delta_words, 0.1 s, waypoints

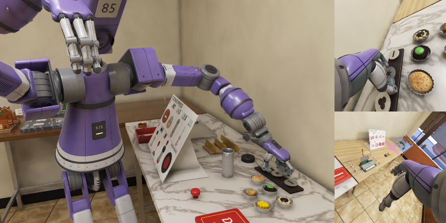R -156 43 509, 0 100 0, 54 0 -84, 96, tips 15 -12 123, 21 106 124, 4 106 125, -13 107 122. L 405 541 968, 1 100 0, -79 0 62, 24, tips 16 -20 106, 16 -74 108, 6 -44 69, -10 -41 61. Base. Camera 559, -1 26 96, 100 4 0

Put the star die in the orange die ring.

R right 0 tipaway 0 L right 1 up 1 close 15t500498500i501504499m500500498r500500500 B500500500
